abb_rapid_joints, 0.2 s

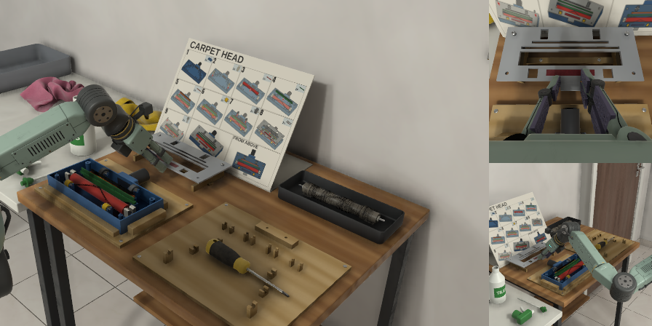R joints -80 75 71 105 114 74 -19, 802 256 46, 64 0 -77, 0 -100 0, 35. Torso joints 601. Base. Camera 20 -667 706, 68 55 -48, 65 -76 4
MoveAbsJ [-80.4,74.7,70.9,105.2,113.7,74.3,-19.2], vmax, fine, tool0;
g_MoveTo 34.9;
Set_torso [601.3];
Set_base [0.0,0.0,0.0];

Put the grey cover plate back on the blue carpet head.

MoveAbsJ [-80.5,75.6,70.0,105.6,112.8,74.9,-19.4], vmax, fine, tool0;
g_MoveTo 0.0;
